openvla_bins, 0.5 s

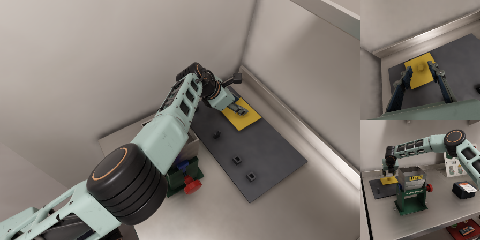R 212 -55 804, 64 20 74, 38 76 -53, 52. Base. Camera 723, -3 -56 -83

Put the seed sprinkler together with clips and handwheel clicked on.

133 132 138 128 128 128 95 128 128 128
